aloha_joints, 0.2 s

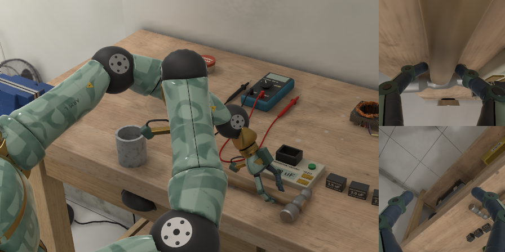R joints 110 5 -67 84 103 -115 -4, 353 58 1108, 0 0 -100, 0 100 0, 54, tips 0 -32 96, 0 32 97. L joints -59 144 27 73 -15 29 30, 555 227 898, 43 -38 -82, 70 71 4, 24, tips 0 17 96, 0 -18 97. Torso joints 328. Camera 233 -713 1691, 14 83 -54, 98 -18 -3
[-1.031, 2.508, 0.477, 1.275, -0.268, 0.498, 0.530, 0.29, 0.000, 0.017, 0.096, 0.000, -0.018, 0.097, 1.924, 0.079, -1.164, 1.473, 1.801, -2.010, -0.073, 0.65, 0.000, -0.032, 0.096, 0.000, 0.032, 0.097, 0.328]

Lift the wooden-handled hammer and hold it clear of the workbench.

[-1.030, 2.508, 0.477, 1.275, -0.268, 0.498, 0.530, 0.08, 0.000, 0.014, 0.096, 0.000, -0.013, 0.097, 1.924, 0.079, -1.164, 1.473, 1.801, -2.010, -0.073, 0.34, 0.000, -0.023, 0.096, 0.000, 0.007, 0.092, 0.328]
